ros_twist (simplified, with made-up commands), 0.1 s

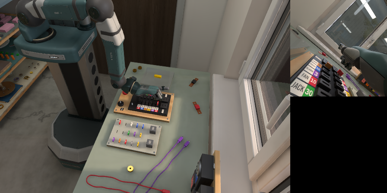R 109 584 748, 7 61 -79, 8 78 62, 0, tips 54 100 78, 23 49 59, 5 48 60. Base. Camera 801 658 1533, -66 -15 -73, -22 98 -1

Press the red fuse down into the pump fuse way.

twist: {linear: {x: 0.004, y: -0.001, z: -0.019}, angular: {x: 0.00, y: 0.00, z: 0.00}}
gripper: {position: 0.000}
thumb: {thumb_x: 0.000, thumb_y: 0.000, thumb_z: 0.000}
index: {index_x: 0.000, index_y: 0.000, index_z: 0.000}
middle: {middle_x: 0.000, middle_y: -0.005, middle_z: -0.011}
cmd_vel: {linear: {x: 0.000, y: 0.000}, angular: {z: 0.00}}
